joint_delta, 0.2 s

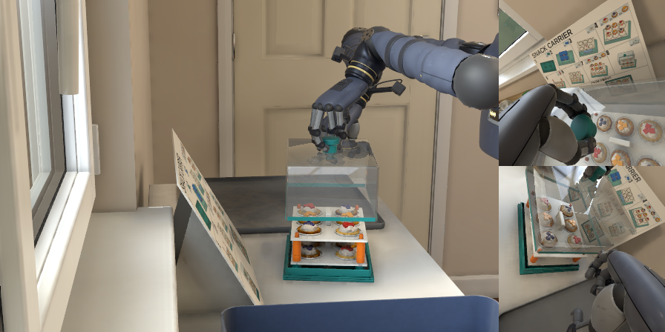R joints 98 52 -98 129 64 -60 51, 455 -105 935, 0 0 -100, 82 57 0, 30, tips 16 15 107, 16 78 108, 6 43 74, -10 40 66, -21 39 59. L joints 101 26 -87 105 63 -102 95, 547 79 1027, 2 4 -100, -93 -35 -4, 23, tips 16 -25 124, 24 -64 125, 6 -63 124, -10 -43 56, -22 -42 51. Torso joints 627. Base. Camera 1061 1617 1411, -21 -94 -26, -98 22 0

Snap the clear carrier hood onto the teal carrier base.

R500499500500500500500501t501500500i500500500m500500499r500500499l500500500 L479505488514476515506485t501490498i499506498m500506498r500501500l500500500 B500500500
